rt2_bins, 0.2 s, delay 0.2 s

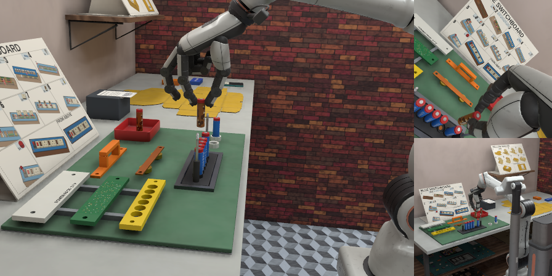R 554 -32 169, 0 -18 -98, 100 0 0, 36, tips 32 48 176, 29 83 178, 6 127 178, -14 57 94, -30 56 84. Base. Camera 439 895 368, 10 -95 -30, -99 -12 4

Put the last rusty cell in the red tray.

0 157 105 120 128 128 128 215 128 128 128 128 128 128 128 128 128 128 128 128 128 128 128 128 128 128
